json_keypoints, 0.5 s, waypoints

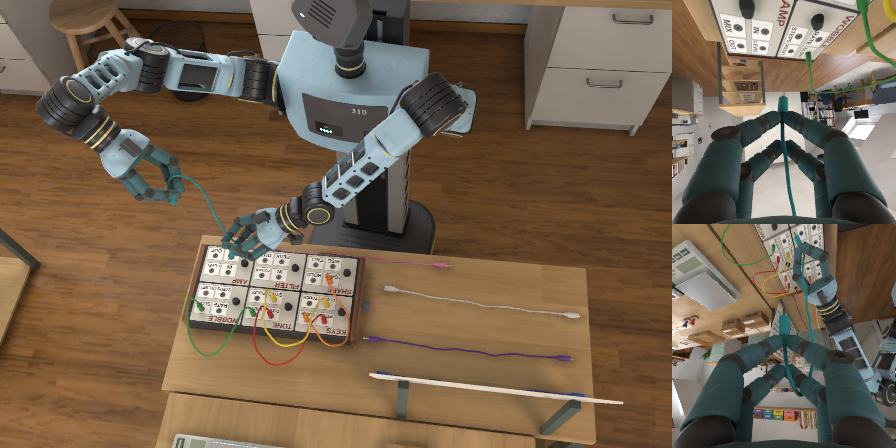R 500 -207 472, 15 66 -74, -97 22 0, 1, tips 19 -8 131, 19 10 131, -19 6 130, -19 -5 131. L 464 -163 210, 39 -80 -45, 92 39 9, 1, tips 19 7 131, 19 -11 131, -19 -6 132, -19 6 131. Base. Camera 965 296 1383, -45 -19 -87, -26 96 -8
{"right": {"points": [482.1, -285.3, 560.8, 510.2, -209.1, 471.8, 489.3, -204.3, 471.9], "thumb": [18.5, -8.0, 131.1], "index": [18.6, 9.7, 131.2], "middle": [-18.6, 6.4, 130.3], "ring": [-18.6, -5.0, 130.5]}, "left": {"points": [417.8, -67.1, 264.2, 474.0, -159.3, 210.9, 454.4, -167.7, 209.0], "thumb": [18.7, 6.7, 130.8], "index": [18.6, -10.9, 130.9], "middle": [-18.6, -6.0, 131.6], "ring": [-18.6, 5.8, 131.5]}, "base": [0.0, 0.0, 0.000]}

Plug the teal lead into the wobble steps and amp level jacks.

{"right": {"points": [465.7, -291.7, 513.5, 498.6, -218.4, 423.8, 479.5, -212.4, 423.9], "thumb": [18.5, 0.8, 127.3], "index": [18.6, -3.6, 125.2], "middle": [-18.6, -4.1, 125.1], "ring": [-18.6, 6.3, 125.0]}, "left": {"points": [432.2, -86.6, 265.7, 488.5, -169.6, 198.9, 470.6, -178.6, 198.1], "thumb": [18.7, 1.9, 128.8], "index": [18.6, -1.9, 126.9], "middle": [-18.6, 4.1, 126.6], "ring": [-18.6, -4.2, 126.5]}}
